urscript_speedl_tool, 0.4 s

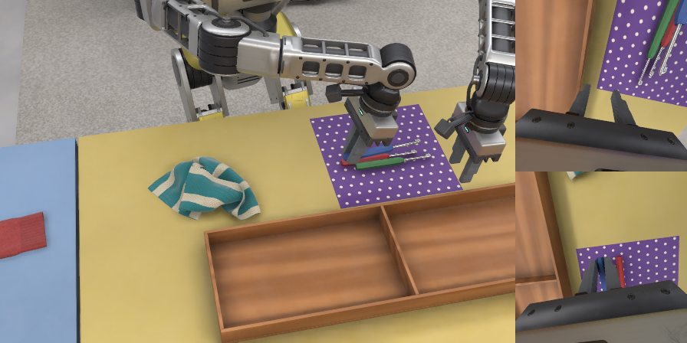R 180 892 809, -25 97 -7, -28 0 96, 14. L 388 907 788, -6 100 -1, -19 0 98, 38. Base. Camera 973, 0 76 65, 100 0 0

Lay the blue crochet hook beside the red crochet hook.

speedl(in_tool([-0.053, 0.012, 0.099, -0.05, 0.00, 0.18]), a=5) # right
rq_move(255) # right
speedl(in_tool([0.000, 0.000, 0.000, 0.00, 0.00, 0.00]), a=5) # left
rq_move(166) # left
set_base([0.000, 0.000, 0.000])
